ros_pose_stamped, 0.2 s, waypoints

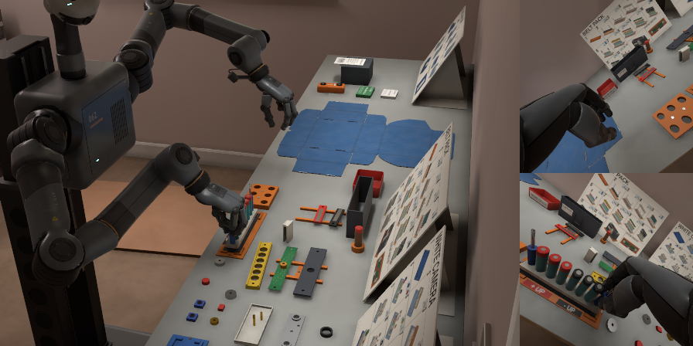R 469 -65 907, 5 8 -100, 100 4 6, 4, tips 16 34 123, 24 55 125, 6 54 124, -14 42 57. L 467 334 1011, 1 0 -100, -100 5 -1, 20, tips 17 -28 124, 25 -65 125, 6 -65 125, -13 -40 67. Base. Camera 983 -1344 1789, -29 83 -47, 95 31 -3
right_pose: {position: {x: 0.4692, y: -0.0654, z: 0.9065}, orientation: {x: -0.692, y: -0.720, z: -0.048, w: 0.009}}
right_gripper: {position: 0.0039}
right_thumb: {thumb_x: 0.0161, thumb_y: 0.0342, thumb_z: 0.1233}
right_index: {index_x: 0.0242, index_y: 0.0549, index_z: 0.1250}
right_middle: {middle_x: 0.0056, middle_y: 0.0543, middle_z: 0.1243}
right_ring: {ring_x: -0.0135, ring_y: 0.0424, ring_z: 0.0566}
left_pose: {position: {x: 0.4673, y: 0.3335, z: 1.0111}, orientation: {x: -0.687, y: 0.726, z: -0.004, w: 0.002}}
left_gripper: {position: 0.0204}
left_thumb: {thumb_x: 0.0170, thumb_y: -0.0285, thumb_z: 0.1236}
left_index: {index_x: 0.0252, index_y: -0.0654, index_z: 0.1251}
left_middle: {middle_x: 0.0056, middle_y: -0.0654, middle_z: 0.1248}
left_ring: {ring_x: -0.0131, ring_y: -0.0402, ring_z: 0.0666}
base: {forward: 0.0000, left: 0.0000, turn_left: 0.000}

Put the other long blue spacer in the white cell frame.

right_pose: {position: {x: 0.4693, y: -0.0654, z: 0.9064}, orientation: {x: -0.692, y: -0.720, z: -0.047, w: 0.009}}
right_gripper: {position: 0.0000}
right_thumb: {thumb_x: 0.0161, thumb_y: 0.0352, thumb_z: 0.1233}
right_index: {index_x: 0.0242, index_y: 0.0539, index_z: 0.1250}
right_middle: {middle_x: 0.0056, middle_y: 0.0533, middle_z: 0.1243}
right_ring: {ring_x: -0.0134, ring_y: 0.0422, ring_z: 0.0567}
left_pose: {position: {x: 0.4675, y: 0.3334, z: 1.0112}, orientation: {x: -0.687, y: 0.726, z: -0.004, w: 0.002}}
left_gripper: {position: 0.0207}
left_thumb: {thumb_x: 0.0171, thumb_y: -0.0286, thumb_z: 0.1236}
left_index: {index_x: 0.0249, index_y: -0.0654, index_z: 0.1251}
left_middle: {middle_x: 0.0056, middle_y: -0.0661, middle_z: 0.1247}
left_ring: {ring_x: -0.0132, ring_y: -0.0402, ring_z: 0.0661}
base: {forward: 0.0002, left: 0.0000, turn_left: 0.000}
